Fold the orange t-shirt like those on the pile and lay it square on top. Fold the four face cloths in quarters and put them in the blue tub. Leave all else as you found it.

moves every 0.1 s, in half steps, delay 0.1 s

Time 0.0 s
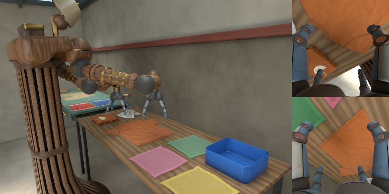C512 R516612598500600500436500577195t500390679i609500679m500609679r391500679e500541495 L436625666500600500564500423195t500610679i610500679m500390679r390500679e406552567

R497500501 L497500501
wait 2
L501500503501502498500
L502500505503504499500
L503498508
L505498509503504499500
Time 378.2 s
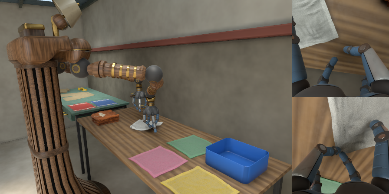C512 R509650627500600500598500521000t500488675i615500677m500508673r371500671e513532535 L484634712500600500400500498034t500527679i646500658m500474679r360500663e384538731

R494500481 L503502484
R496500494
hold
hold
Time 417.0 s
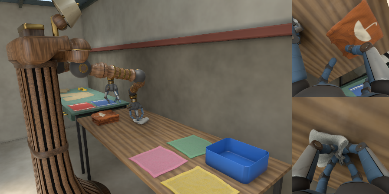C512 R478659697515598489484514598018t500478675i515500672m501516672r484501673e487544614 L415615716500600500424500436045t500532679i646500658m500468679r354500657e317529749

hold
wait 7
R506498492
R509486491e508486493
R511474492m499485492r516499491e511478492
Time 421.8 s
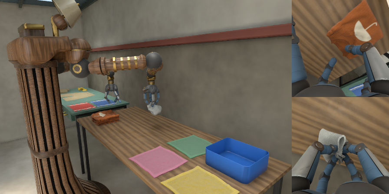C512 R513610651500600500482500598016t500480676i514500674m501515674r484501674e514513550 L415615716500600500423500436045t500532679i646500658m500468679r354500657e317529749

R529490459e499486466
R524490465e498486472
R518492473
R508496484
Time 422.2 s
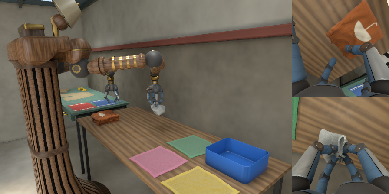C512 R520608642500600500482500598016t500480676i514500674m501515674r484501674e514511541 L415615716500600500424500436045t500532679i646500658m500468679r354500657e317530749

hold
hold
hold
hold
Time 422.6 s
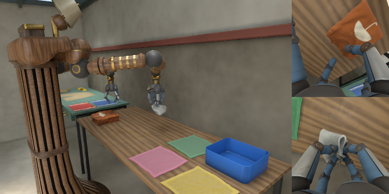C512 R521607640500600500482500598016t500480676i514500674m501515674r484501674e514511539 L415615716500600500424500436045t500532679i646500658m500468679r354500657e317530749

hold
hold
B500497500
B499492500
B498485500
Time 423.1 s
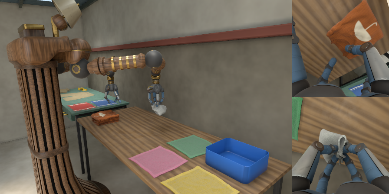C512 R521607640500600500482500598016t500480676i514500674m501515674r484501674e514511539 L415615716500600500423500436045t500532679i646500658m500468679r354500657e318530749

B498478500
B498471500
R502502496 B497465500
B496460500
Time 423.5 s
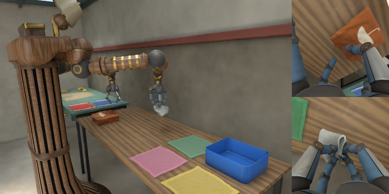C512 R526607633500600500482500598016t500480676i514500674m501515674r484501674e519511532 L420615709500600500423500436045t500532679i646500658m500468679r354500657e323530741

B496455500
B495451500
B495446500
B495442499
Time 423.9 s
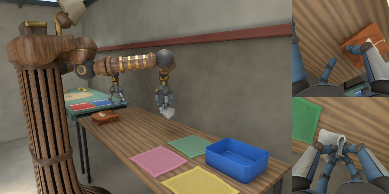C512 R538607617500600500482500598016t500480676i514500674m501515674r484501674e530511516 L431615693500600500423500436045t500532679i646500658m500468679r354500657e334530725

B494438499
B494435500
B494433500
B494431500
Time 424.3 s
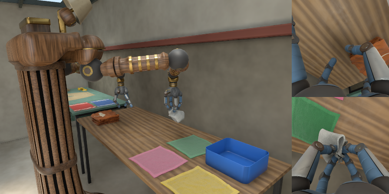C512 R553607594500600500483500598016t500480676i514500674m501515674r484501674e545511493 L447615670500600500423500436045t500532679i646500658m500468679r354500657e349530703

B493430499
B493430500
B494430500
B494431500
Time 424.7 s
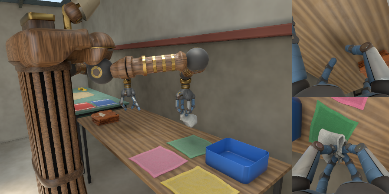C512 R570607569500600500483500598016t500480676i514500674m501515674r484501674e563511468 L464615645500600500423500436045t500532679i646500658m500468679r354500657e367530678

B494432499
B494434499
B494436500
B494440500
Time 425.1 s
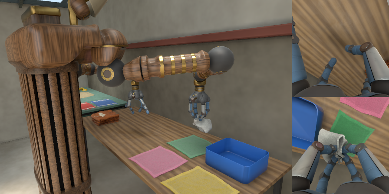C512 R588607544500600500483500599016t500480676i514500674m501515674r484501674e580511443 L482615620500600500423500436045t500532679i646500658m500468679r354500657e384530653

B494444500
B495448500
B496452500
B496458499
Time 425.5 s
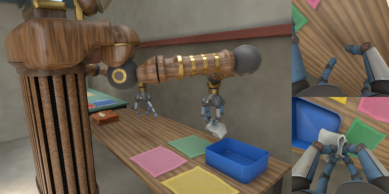C512 R602607523500600500483500599016t500480676i514500674m501515674r484501674e594511422 L496615599500600500423500436045t500532679i646500658m500468679r354500657e398530633

B496463499
B497469500
B498475501
B499482500
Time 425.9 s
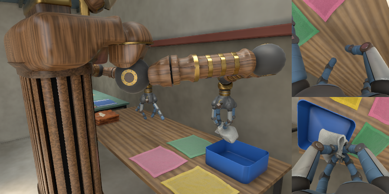C512 R611607509499600500483500599016t500480676i514500674m501515674r484501674e603511408 L505615585499600500423500436045t500532679i646500658m500468679r354500657e408530619

B499488500
hold
hold
hold
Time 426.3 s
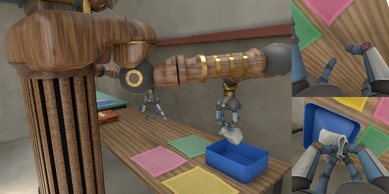C512 R615607504499600500483500599016t500480676i514500674m501515674r484501674e606511404 L509615581499600500423500436045t500532679i646500658m500468679r354500657e411530614

hold
hold
hold
hold
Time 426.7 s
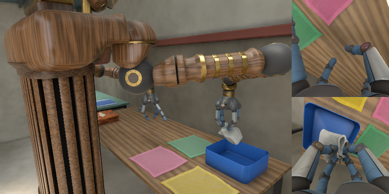C512 R614607505500600500483500599016t500480676i514500674m501515674r484501674e606511404 L508615581500600500423500436045t500532679i646500658m500468679r354500657e411530614

hold
hold
R502502501500502500500
R504506502500506500500
R505508503500508500500
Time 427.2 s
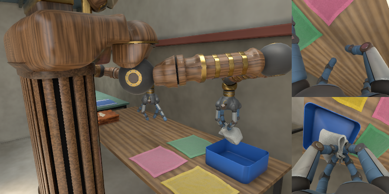C512 R615607505500600500483500599016t500480676i514500674m501515674r484501674e606511404 L508615581500600500423500436045t500532679i646500658m500468679r354500657e411530614

R506510505500508500500
R506512505500508500500r519499488
R506514505501510498500
R506514505501510498500
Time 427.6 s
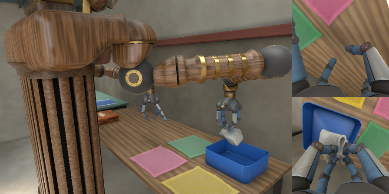C512 R616609506499600500489500599016t500480676i514500674m501515674r484501674e607513406 L508615581500600500423500436045t500532679i646500658m500468679r354500657e411530614

R509516504500510500500
R509520504500512500500
R509524504501514498500
R509524504501514498500
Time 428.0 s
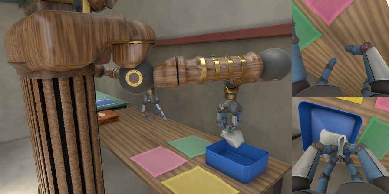C512 R618613508499600500497500600015t500480676i515499674m501515674r484501674e607516408 L508615581500600500423500436045t500532679i646500658m500468679r354500657e411530614

R507526504500514500500e501512516
R507530504500512500500e500510513
R507532504501510498500
R508538502501508498500
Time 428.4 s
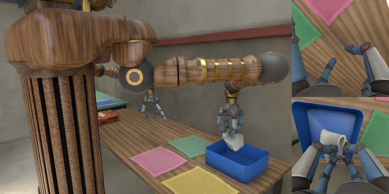C512 R620619509500600500508500600015t500480676i515499674m502515674r484502674e607518410 L508615581500600500423500436045t500532679i646500658m500468679r354500657e411529614

R508540502501506498500
R506546501500506500500
R506546501500506500500
R507546499500506500500e498526513
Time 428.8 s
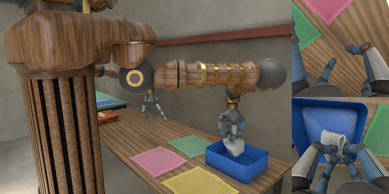C512 R622628510500600500513500599015t500480676i515499674m502515674r484502674e607524412 L508615581500600500423500436045t500532679i646500658m500468679r354500657e411530614

R504544495501506498500e498524508
R502540492499504497500e499518511
R501536485495502496500
R501528476492502494500
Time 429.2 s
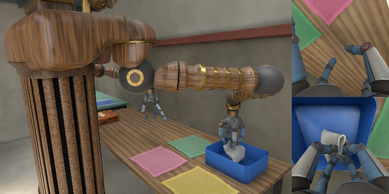C512 R624638509500600499517501599015t500480676i515499674m502515674r484502674e607529414 L508615581500600500423500436045t500532679i646500658m500468679r354500657e411530614

R496526467490502493500
R494526466490500493500
R495526469492500494500
R496526476494500495500
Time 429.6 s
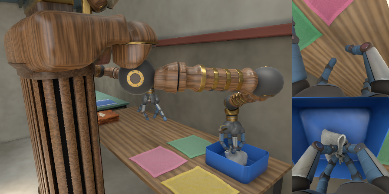C512 R624644503505600493517506598015t500480676i515499674m502515674r484502674e606530414 L508615581500600500423500436045t500532679i646500658m500468679r354500657e411530614

R497526483494500495500
R498528490
R496528494e498512513
R498526495
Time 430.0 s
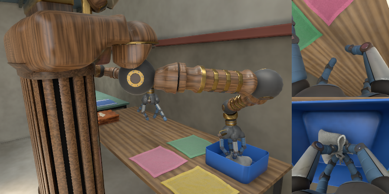C512 R623649499508599489517510598015t500480676i515499674m502515674r484501674e606533414 L508615581500600500423500436045t500532679i646500658m500468679r354500657e411530614

R498524495
R499524497
R498518499
R498510499
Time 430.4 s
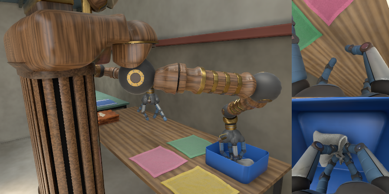C512 R623655498508599489517510598015t500480676i514499674m502515674r484501674e606536415 L508615581500600500423500436045t500532679i646500658m500468679r354500657e411530614

hold
R498502499
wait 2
R498500499502500501500
R497498501504500502500i483501489m498483490r518499489
